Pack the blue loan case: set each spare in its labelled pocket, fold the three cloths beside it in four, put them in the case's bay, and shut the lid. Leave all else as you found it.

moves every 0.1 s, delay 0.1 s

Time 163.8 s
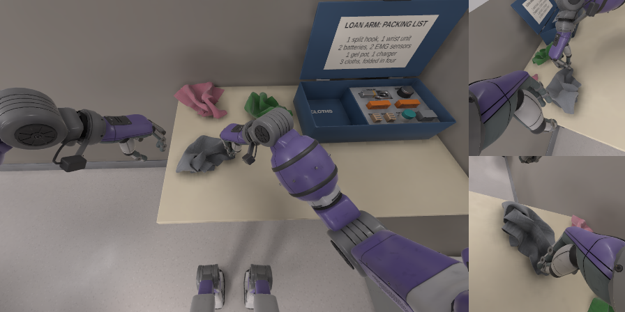C559 R500623327500600500422500563000t515545624i525545624m506545624r490543556e564596259 L447598311500600500430500428034t514478624i523429626m506428626r490460566e377533244 E500560

R501489499
R501491499
R500493499t500499500i499505501m501506501r500499501
R500497500r500498505
Rt500498500i499505501m500506502r500498507
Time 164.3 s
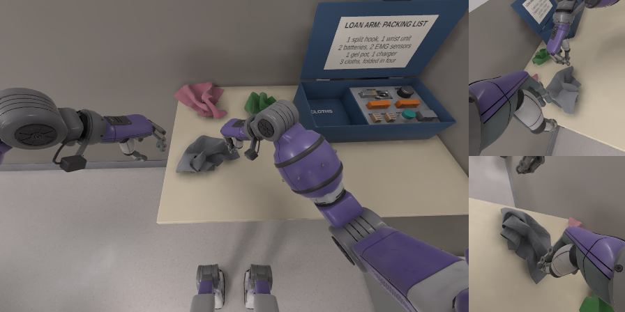C559 R500618326500600500422500563000t516544624i525547625m506547624r490543556e565596260 L447598311500600500430500428034t514478624i523429626m506428626r490460566e377533244 E500560

Rt500501499i500502500m499502501r500498506
Rm499502501r500499504
hold
Rt500502499
Rr500501499
Ri501502500
Rt500502499r500501498
Rm499502501
Rt499498500i502507502m499504502
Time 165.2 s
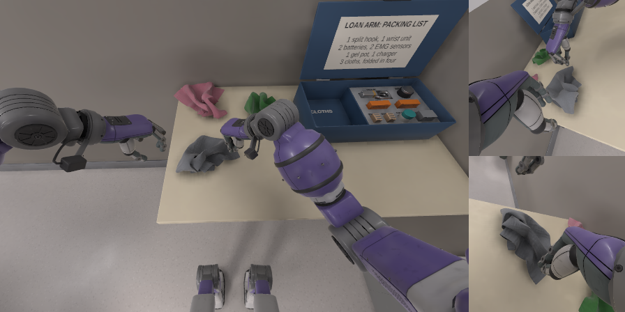C559 R500618327500600500422500563000t515543623i524548625m505548624r490541562e565596260 L447598311500600500430500428034t514478624i523429626m506428626r490460566e377533244 E500560

Rt499484503i504522505m499513505r500497507
Rt498467504i502543503m498534507r499501533
Rt500452500i499549498m500547502r497530556
Rt501462498i496537495m499541498r496559551
Rt502475496m500524496r498563526
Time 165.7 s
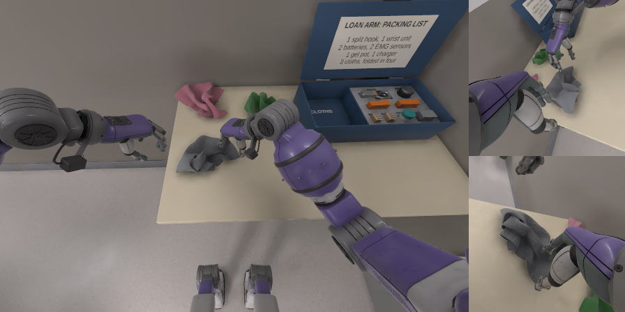C559 R500618326500600500422500563081t514499626i525596627m503595629r487565618e565596260 L447598311500600500430500428034t514478624i523429626m506428626r490460566e377533244 E500560

Rt501487497i497511497m500511497
Rt500494498m500506498r501516498
Rt500503501i498502500m501502499r500502499
R499500501t500510501i499493501m501495499r500493500
R498500503t500516501i499486501m501488499r500489500
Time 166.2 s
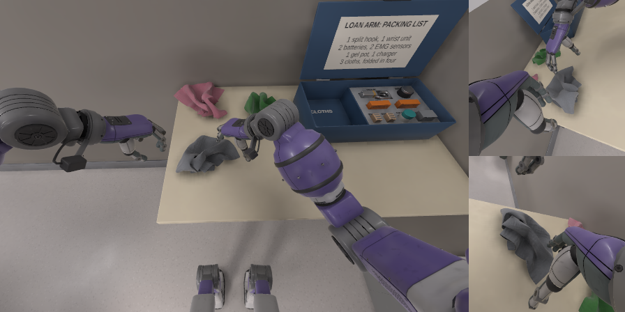C559 R500618327500600500422500563096t515492624i522603625m504605626r487602622e564596260 L447598311500600500430500428034t514478624i523429626m506428626r490460566e377533244 E500560

R497501506500501500500r500489500
R497502508t500511500i500494499m500488500r500489500
R497502508500501500500t500506500i500494499m500488500r500491500
R496503508500501500500t500505500i500496500m500495500r500496500
R496504507500501500500i500496500m500495500r500497500
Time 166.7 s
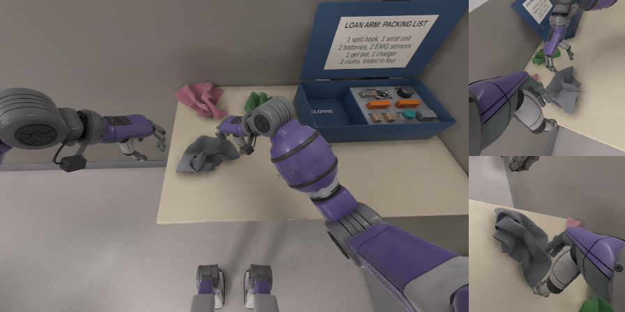C559 R498619330500600500423500564064t515508624i521588625m504587625r487587622e562595263 L447598311500600500430500428034t514478624i523429626m506428626r490460566e377533244 E500560

R497504507500501500500t500502500i500499500m500499500e500497505
R498504506500502500500t500507500i500497500m500497500e504496506
R499505504t500500501m500499500e505497505
R499506501t500499500e504499502
R499505501
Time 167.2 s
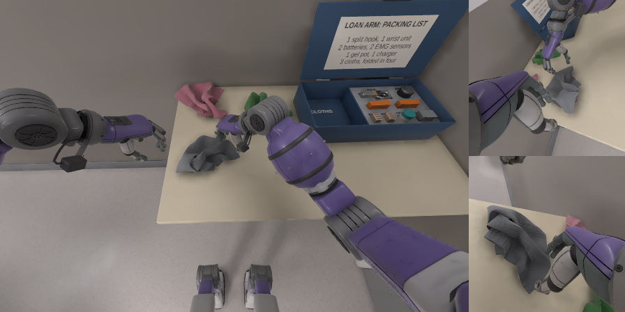C559 R497622333500600499425500566059t515511625i521585625m504585625r487585622e563593265 L447598310500600500430500428034t514478624i523429626m506428626r490460566e377533244 E500560

R500506500
R500508500t500499500
R500509500
R500508500
R500507500
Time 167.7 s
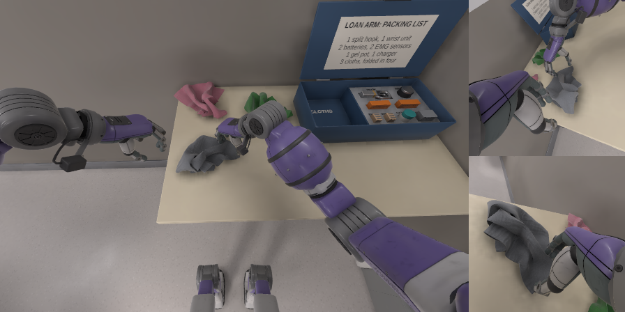C559 R497626333500600499424500565060t515509625i521585625m504585625r487585622e563594264 L447598311500600500430500428034t514478624i523429626m506428626r490460566e377533244 E500560

R500506500
hold
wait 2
R500501500
R500502500
R500503500
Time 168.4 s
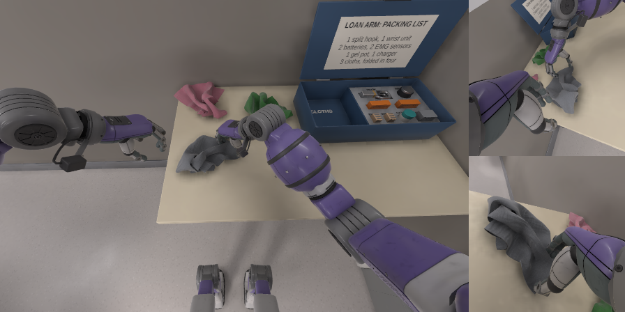C559 R497627333500600500424500566060t515509625i521584625m504584625r487585622e563594264 L447598311500600500430500428034t514478624i523429626m506428626r490460566e377533244 E500560

R501504499
R501504499
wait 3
Rt501501500
hold
hold
Rm500499501
hold
Ri500499500
hold
Rt500504500i500496500m500496500r500496500
Rt500505500i500495500m500495500r500495500
Ri500495500m500495500r500495500
Rt500505500i500495500m500495500r500495500
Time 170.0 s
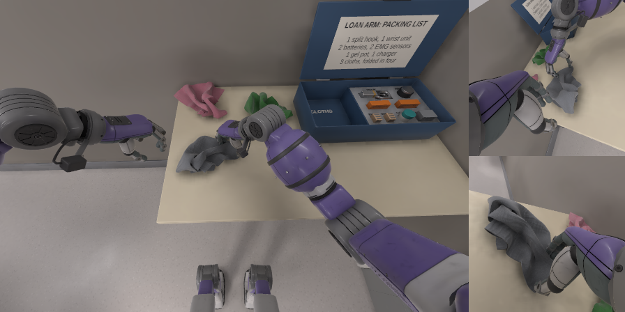C559 R497627333500600500424500565054t515511624i521580625m504580625r487581622e563594263 L447598311500600500430500428034t514478624i523429626m506428626r490460566e377533244 E500560

Rt500505500i500495500m500495500r500495500
Ri500495500m500495500r500495500
Rt500505500i500495500m500495500r500495500
R500503500i500495500m500495500r500494500
Rt500505500i500495500m500496500r500494500
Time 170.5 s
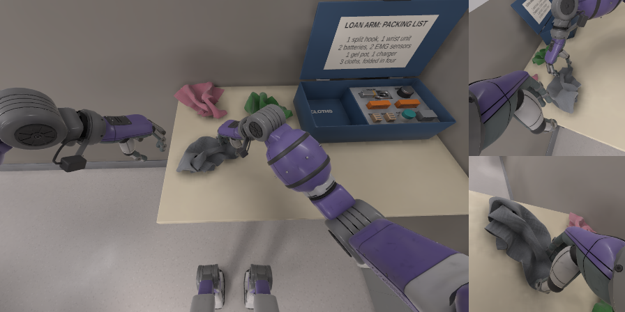C559 R497627333500600500424500565043t514515624i521574625m504573625r487573622e563594264 L447598311500600500430500428034t514478624i523429626m506428626r490460566e377533244 E500560

R501504500t501505500i500495500m500496500r500494500
Rt501505500i500495500m500496500r500494500
Rt500505500i500495500m500496500r500494500
Rt500505500i500494500m500496500r500494500
Rt500506500i500494500m500496500r500494500
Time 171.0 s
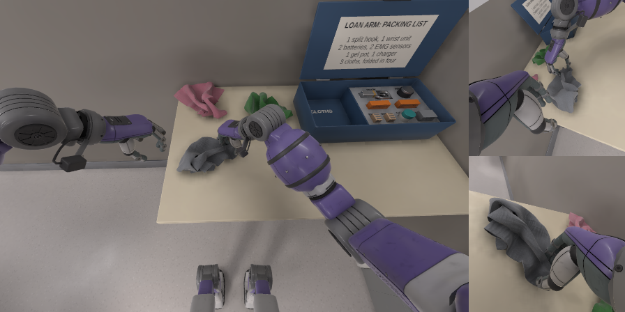C559 R497627333500600500424500565032t515520625i521567626m504567625r487563622e563594264 L447598311500600500430500428034t514478624i523429626m506428626r490460566e377533244 E500560

Rt500506500i500494500m500496500r500494500
Rt500506500i500494500m500496500r500494500
R500503499t500506500i500494500m500496501r500494500
Rt500507500i500494500m500496501r500494500
R500504500t501507500i500494500m500495500r500494499
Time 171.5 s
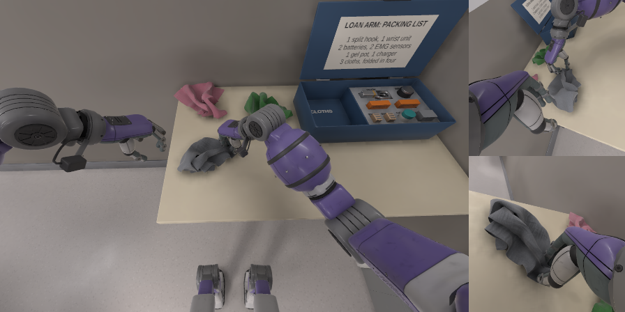C559 R497627333500600500424500566018t514527625i521559626m504561626r487554622e563594264 L447598311500600500430500428034t514478624i523429626m506428626r490460566e377533244 E500560

Rt501507500i500493500m500494500r500494499
Rt500508499i500493499m500494499r500495500
R501504499t500508500i500493499m500494500
Rt500503499i500494498m500494499
Rm500495500
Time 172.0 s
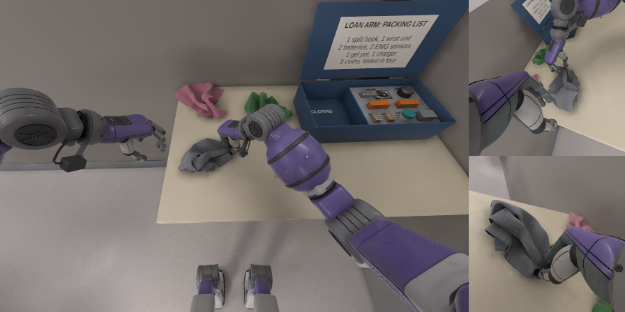C559 R497627333500600500424500565004t515533625i521550626m504553626r487548622e563594264 L447598311500600500430500428034t514478624i523429626m506428626r490460566e377533244 E500560

Rm500494500
Rm500494500
Rt501512498i499497499m500499499
Rt502524492i499490496m501497497
Rt503535486i498483492m501494495
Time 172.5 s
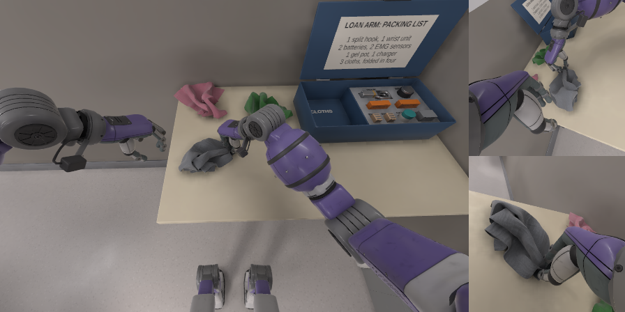C559 R497627333500600500424500565002t515533625i521550625m504550625r487547622e563594264 L447598311500600500430500428034t514478624i523429626m506428626r490460566e377533244 E500560

Rt503534485i498481491m501491495
hold
hold
hold
hold
hold
R500504500
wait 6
R501503500
hold
hold
hold
R500504500
hold
hold
hold
hold
hold
R501503499
hold
hold
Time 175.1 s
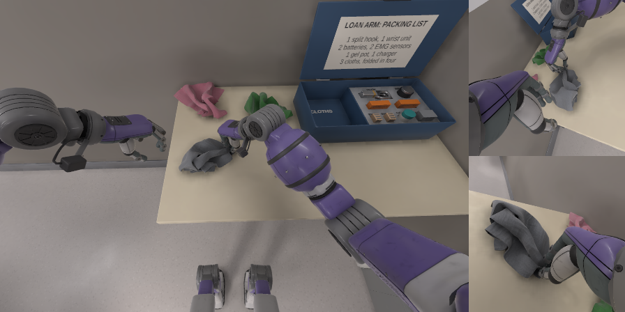C559 R497627333500600500424500565001t515534625i521550625m505551625r487547622e563594263 L447598311500600500430500428034t514478624i523429626m506428626r490460566e377533244 E500560

hold
R500497500
R500492500
R500485500
R500478500
R501475500502500501500
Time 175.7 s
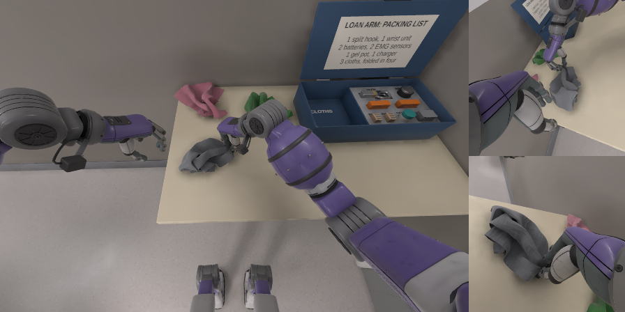C559 R497621333500600500425500566001t515534625i521550625m505551626r487547622e563593265 L447598311500600500430500428034t514478624i523429626m506428626r490460566e377533244 E500560

R500473500503500503500
R500472499503500504500
R501472499504500505500
R501473500505500505500
R500473500505500506500
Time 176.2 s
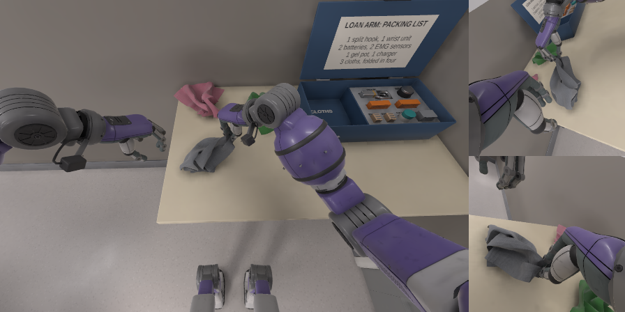C559 R497607333493599507425490565001t515534625i521550625m505551626r487547622e565592266 L447598311500600500430500428034t514478624i523429626m506428626r490460566e377533244 E500560

R500472500505500506500
R501473500504500505500
R501473501505500505500
R501473501505500506500
R500473500505500506500
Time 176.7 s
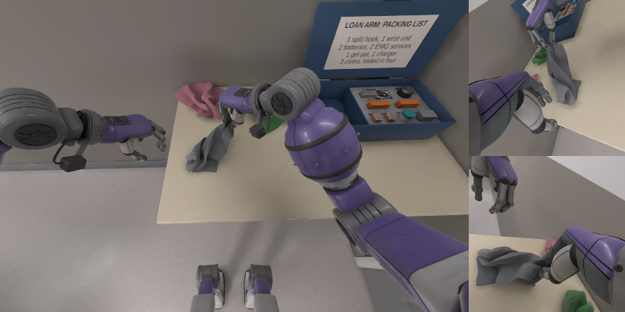C559 R497592333482597516427476564001t515534625i521550625m505551626r487547622e567591267 L447598311500600500430500428034t514478624i523429626m506428626r490460566e377533244 E500560

R500472500505500505500
R501473500505500506500
R501474500505500506500
R501474500505500506500m500489494
R501472501506500507500
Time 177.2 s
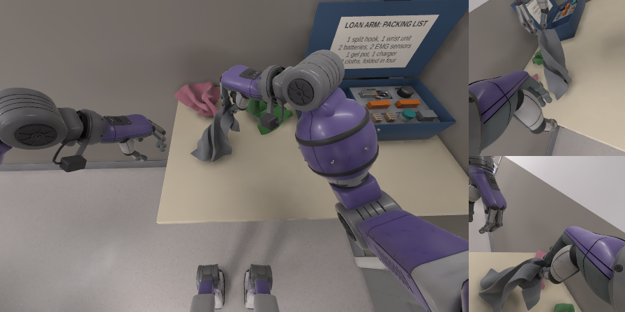C559 R497577334472593525430463561001t515535624i521550625m505552626r487547622e568590269 L447598311500600500430500428034t514478624i523429626m506428626r490460566e377533244 E500560

R502472501506500507500
R502473501506500507500
R502473501506500507500e497499502
R503473501506500507500e496499503
R503474501506500506500
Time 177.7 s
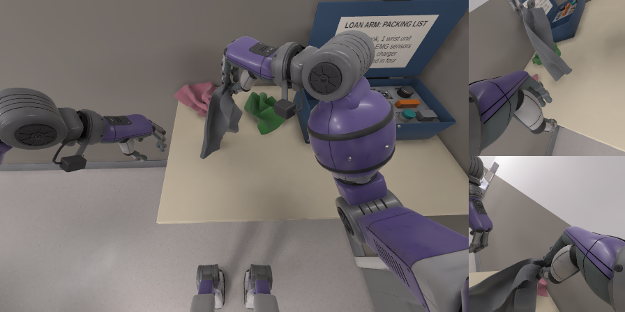C559 R498562335460585535436447556001t516535624i521550626m506552626r487547622e567589270 L447598311500600500430500428034t514478624i523429626m506428626r490460566e377533244 E500560

R503474501506500506500
R503473501506500507500
R503473501506500507500
R502476501505500506500
R502477501505500506500
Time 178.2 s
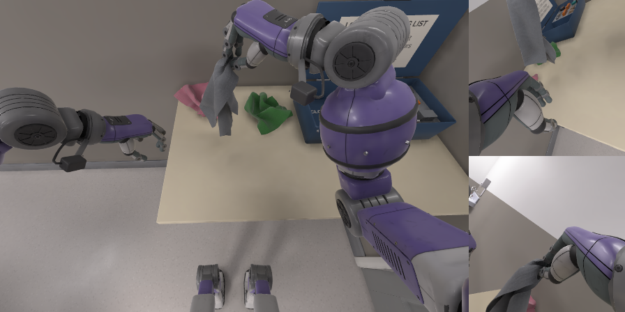C559 R499548336451576543443435550001t516535624i521550626m506552626r487547622e567588273 L447598311500600500430500428034t514478624i523429626m506428626r490460566e377533244 E500560

R502482501504500505500
R502486501503500504500
hold
R500498500
R500500500
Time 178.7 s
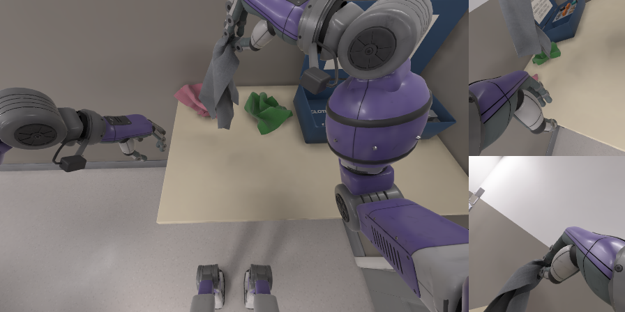C559 R499542336447571546447429547001t516535624i521550626m506552626r487547622e566587274 L447598310500600500430500428034t514478624i523429626m506428626r490460566e377533244 E500560

hold
hold
hold
hold
hold
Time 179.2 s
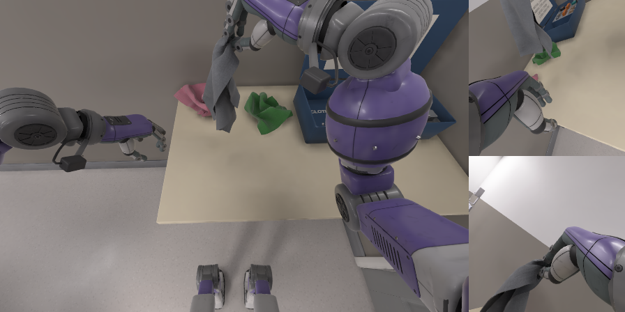C559 R499542336447571546447429547001t516535624i521550626m506552626r487547622e566587275 L447598310500600500430500428034t514478624i523429626m506428626r490460566e377533244 E500560

hold
hold
hold
hold
hold
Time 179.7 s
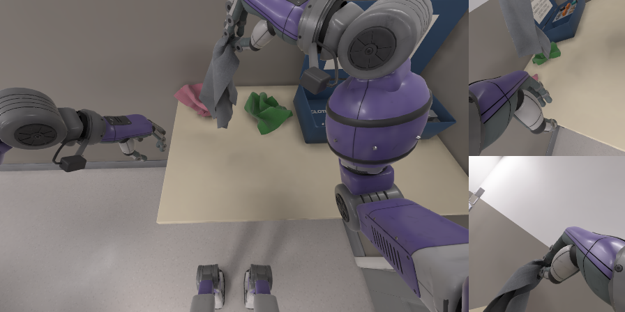C559 R499542336447571546447429547001t516535624i521550626m506552626r487547622e566587275 L447598310500600500430500428034t514478624i523429626m506428626r490460566e377533244 E500560

hold
hold
hold
hold
hold
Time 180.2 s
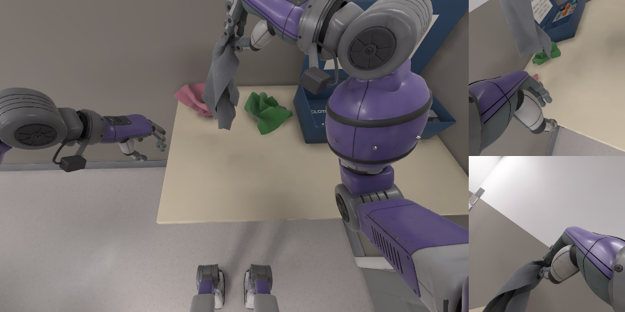C559 R499542336447571546447430547001t516535624i521550626m506552626r487547622e566587275 L447598310500600500430500428034t514478624i523429626m506428626r490460566e377533244 E500560

hold
hold
hold
hold
hold
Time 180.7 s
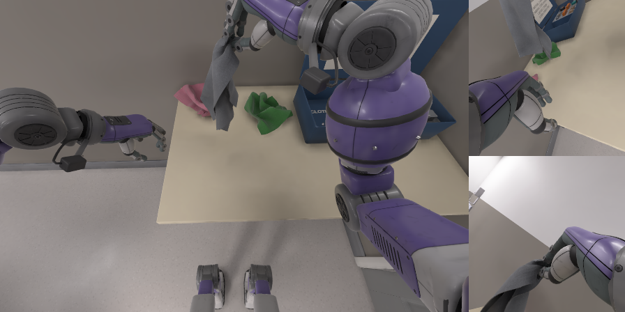C559 R499542336447571546447430547001t516535624i521550626m506552626r487547622e566587275 L447598310500600500430500428034t514478624i523429626m506428626r490460566e377533244 E500560

hold
hold
hold
hold
hold
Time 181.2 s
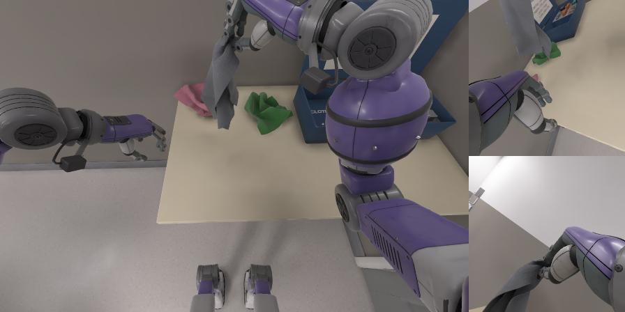C559 R499542336447571546447429547001t516535624i521550626m506552626r487547622e566587275 L447598310500600500430500428034t514478624i523429626m506428626r490460566e377533244 E500560

hold
hold
hold
hold
hold
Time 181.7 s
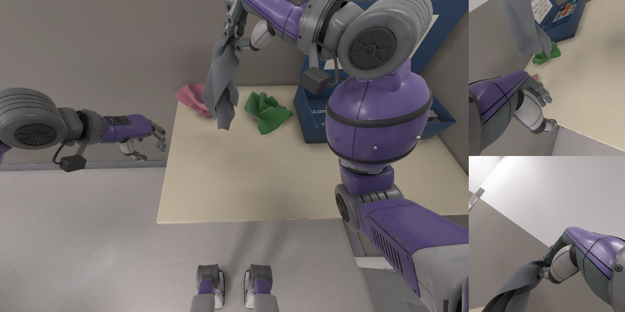C559 R499542336447571546447429547001t516535624i521550626m506552626r487547622e566587275 L447598310500600500430500428034t514478624i523429626m506428626r490460566e377533244 E500560

hold
hold
Lt501503501i500495501m500499500r500500501
Lt500512502i500485502m500491501r500502512
Lt500524501i499475501m499480502r499493536
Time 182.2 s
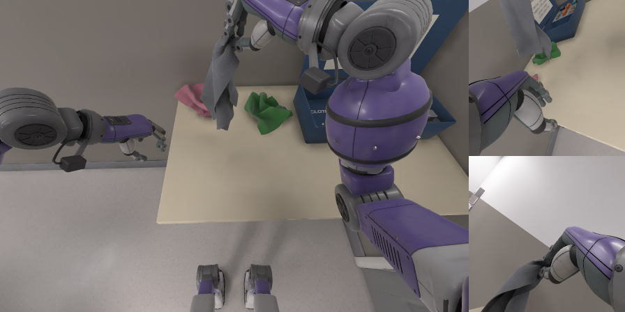C559 R499542336447571546447429547001t516535624i521550626m506552626r487547622e566587275 L447598310500600500430500428042t515482625i523423627m506426626r490461569e377533244 E500560

Lt500528498i498475498m498473500r497459553
Lt501523497i498480496m498479500r498441543
Lm499484498r499447520
Lr499474502
Lr500486498
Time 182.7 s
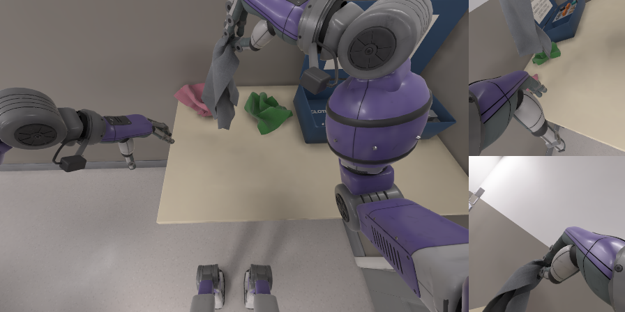C559 R499542336447571546447429547001t516535624i521550626m506552626r487547622e566587275 L447598310500600500430500428096t515512623i521395624m504395626r488402623e377533244 E500560

Lr500491498
hold
R501500500500499500500 L501500500500499499500t500489501i500505501m500505499r500506500
R502501499500498500500 L503499502499498497500t499484501i500511501m500511499r500512500
R503503498500496500500 L505497503497497495500t499484501i500512501m500512500r500512500
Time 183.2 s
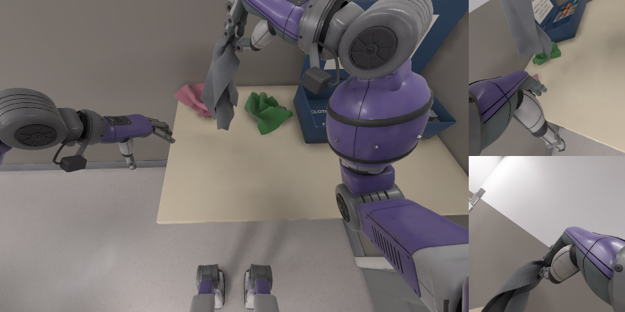C559 R500542336446571546446429546001t516535624i521550626m506552626r487547622e567587274 L448598311502600499432501427088t515503624i521400625m504399625r488401622e377533244 E500560

R505504498500493500500 L508496504496496492500t500494500i500512500m500513500r500511500
R506505498500492500500 L510495505495496491500t500495500i500505500m500506500r500505500
R506505497500491500500 L510495506494495490500i500504500m500505500r500505500
R506505497500491500500 L511495506494494489500t500495500i500501500m500500501
R507504497500491500500 L511495506494494488500t500492500i500503500m500502500
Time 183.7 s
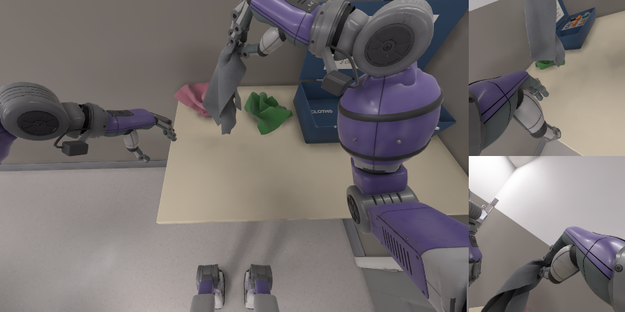C559 R502544334440571538440430538001t516535624i521550626m506552626r487547622e573586273 L453595313520598491439505421067t515493624i521411625m504411625r488412622e378535246 E500560

R507505497500491500500 L511495505494494489500t500499500i499500500m500501500
R507505497500491500500 L511495506494494489500t500502500i500502500m500502500
R507505497500491500500 L511496505494494489500i500501500
R506505497500491500500 L511496505494494488500
R506505497499491500500 L511495506494494488500
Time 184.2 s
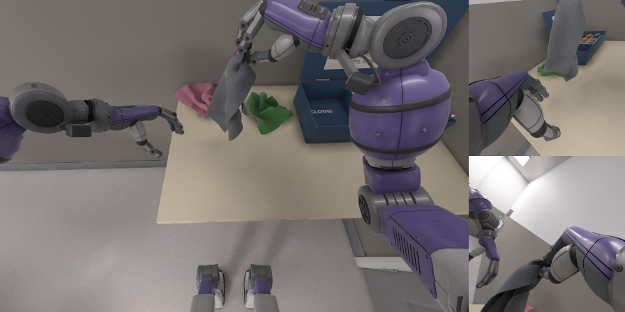C559 R506547332435571527435429527001t516535624i521550626m506552626r487547622e577585272 L460593316541590483449507414064t515492624i521413625m504413625r488412622e379537249 E500560

R506505498499491500500 L511495506494494489500t500501500
R507505498500491500500 L510496505494494489500
R507505497500490500500 L511496505494494489500
R506505497500490500500 L511496505495494489500
R506505497500491500500 L511496505494494489500
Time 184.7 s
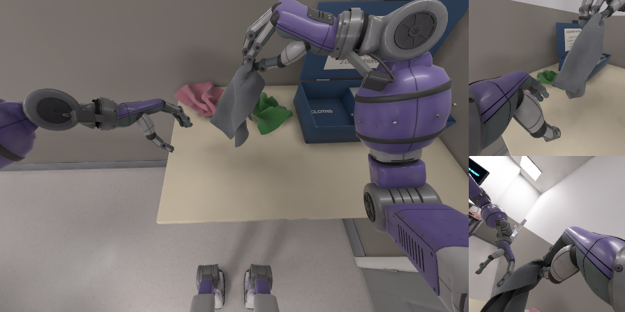C559 R509549330431571515431429515001t516535624i521550626m506552626r487547622e578583273 L467590319560577480460507408065t515493624i521413625m504413625r488412622e380540251 E500560

R506505497500491500500 L511496505494494489500
R506505497500491499500 L512496505494494488500
R506505497500491499500 L511496505494494488500
R506505497500491500500 L511496505494494489500
R506505497500491500500 L511497504495495490500
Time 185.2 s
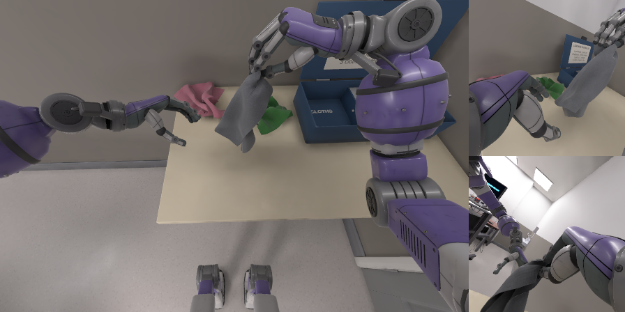C559 R512552328430571504429430504001t516535624i521550626m506552626r487547622e579582275 L473587321577560480472504404065t515493624i521413625m504413625r488412622e381544253 E500560

R506505497500492500500 L511497504495495490500
R505504498500493500500 L509497504495495491500
R504503499500494500500 L507497503496496493500
R502501499 L504499501498498496500
hold
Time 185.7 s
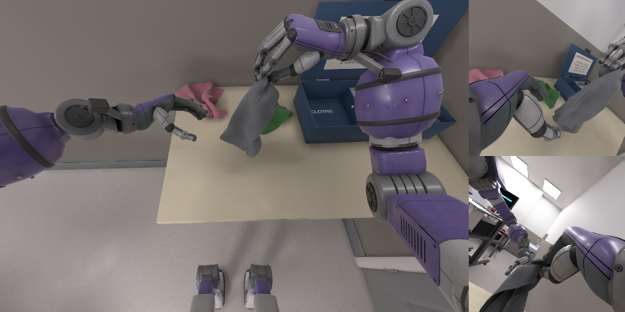C559 R515554327430571496429429495001t516535624i521550626m506552626r487547622e579580276 L478585323586547482479500402065t515493624i521413625m504413625r488412622e383547254 E500560

hold
L500500500
hold
hold
hold
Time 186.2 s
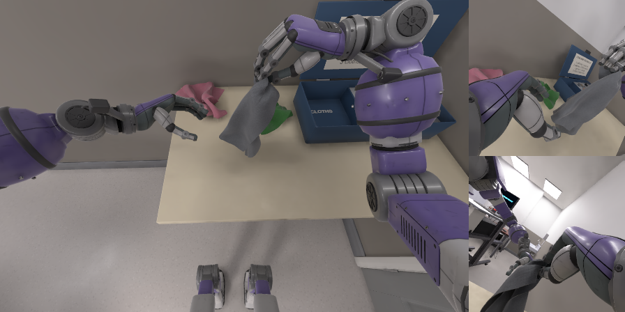C559 R515554327430571496429430496001t516535624i521550626m506552626r487547622e579580276 L478585323586547482479500402065t515493624i521413625m504413625r488412622e383547254 E500560

hold
hold
hold
hold
hold
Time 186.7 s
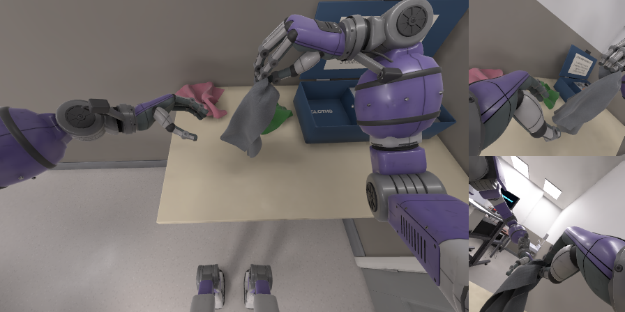C559 R515554327430571496429430496001t516535624i521550626m506552626r487547622e579580276 L478585323586547482479500402065t515493624i521413625m504413625r488412622e383547254 E500560

hold
hold
hold
L503502502500501499500t500496500i500504500m500504500r500504500e502501505
L506504504500503499500t500495500i500505500m500505500r500505500e505505508
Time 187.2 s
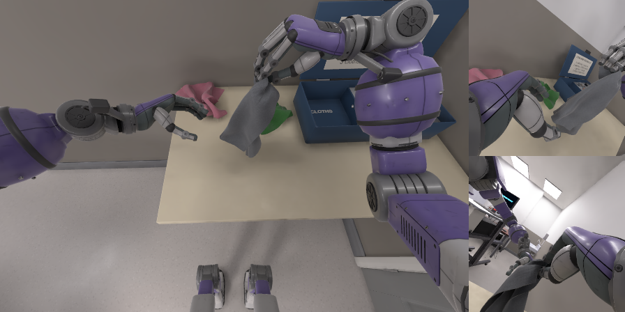C559 R515554327430571496429430496001t516535624i521550626m506552626r487547622e579580276 L478585323586547481479500402064t515493624i521414625m504414625r488413622e383547255 E500560

L509506505500505499500t500495500m500505500r500505500
L511508506499506499500t500495500i500505500m500505500r500505500
L513509506499507499500t500496500i500502500m500501500
L513509505500508499500t500499500i500502500m500502500r500502500
L514510504500508499500t500498500i500502500m500502500
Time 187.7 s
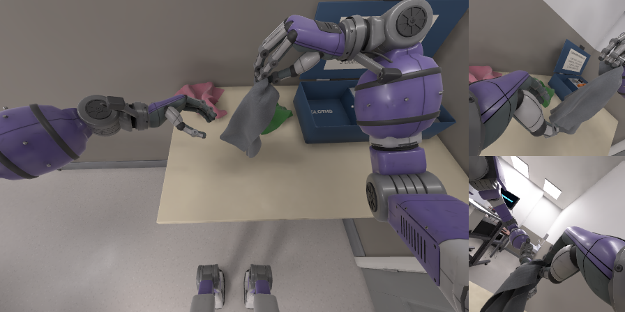C559 R515554327430571496429430496001t516535624i521550626m506552626r487547622e579581276 L484589326584545471467500406051t515486624i521420625m504419626r488420622e389555261 E500560

L514509503500508499500t500493499i500505499m500504499
L514508501500505499500t500499500i500501500m500501500
L514508499500503500500t500502500i500499500m500499500
L513508497
L513507495
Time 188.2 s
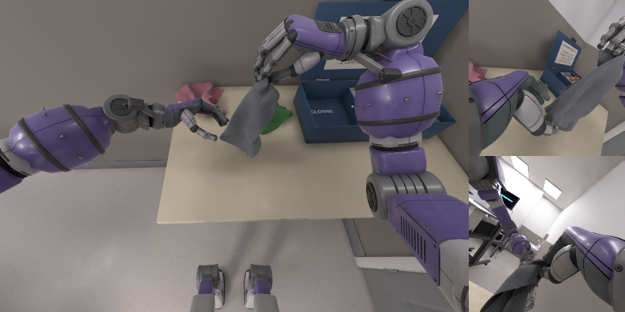C559 R515554327430571496429430496001t516535624i521550626m506552626r487547622e579580276 L491594326582544463459500409049t515485624i521421625m504421625r488420622e394560266 E500560

L513507493
L512506493
L510506493
L507504495
L504501497
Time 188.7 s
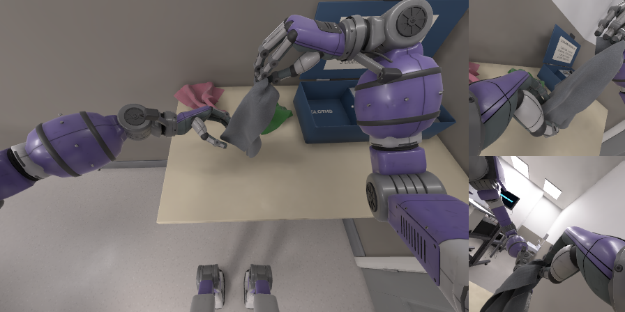C559 R515554327430571496429430496001t516535624i521550626m506552626r487547622e579581276 L497597323582544463459500409050t515486624i521421625m504421625r488420622e396562267 E500560

L501500499
hold
hold
hold
hold
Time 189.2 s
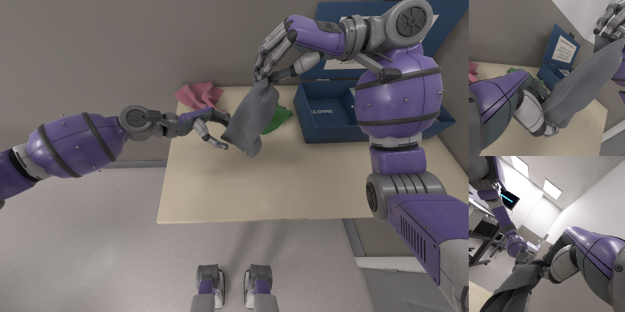C559 R515554327430571496429430496001t516535624i521550626m506552626r487547622e579581276 L497597322582544463459500409050t515486624i521421625m504421625r488420622e396562267 E500560

Lt500499500m500501500
Lt500495500i500505500m500505500r500505500
hold
Lt500495500i500505500m500505500r500505500
Lt500496500i500505500m500505500r500505500
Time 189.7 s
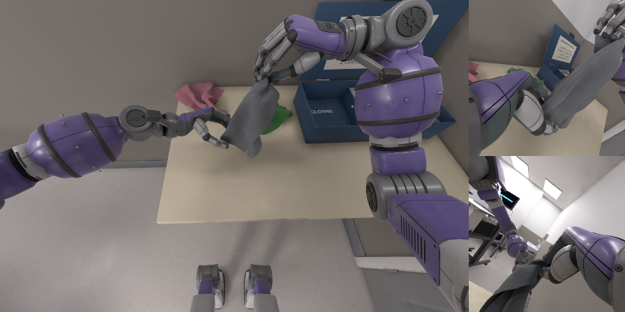C559 R515554327430571496429430496001t516535624i521550626m506552626r487547622e579581276 L497597322582544463459500409041t515481624i521426625m504425625r488425622e396562267 E500560

Lt500496500i500505500m500505500r500505500
Li500505500m500505500r500505500
Lt500497500i500505500m500505500r500505500
Lt500496500i500505500m500505500r500505500
Li500505500m500505500r500505500
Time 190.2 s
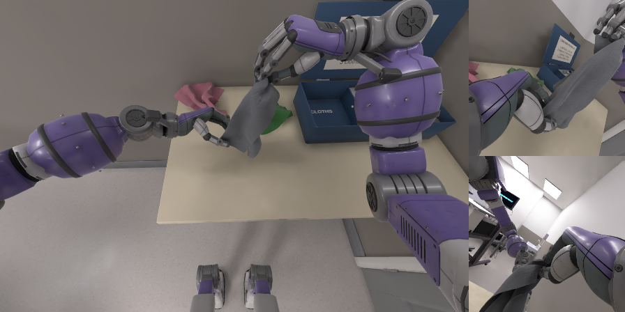C559 R515554327430571496429430496001t516535624i521550626m506552626r487547622e579581276 L497597322582544463459500409028t515476624i521433625m504433625r488432622e396562267 E500560

Lt500496500i500505500m500505500r500505500
Lt500496500i500505500m500505500r500505500
Lt500496500i500505500m500505500r500505500
Lt500496500i500505500m500505500r500505500
Lt500496500i500505500m500505500r500505500
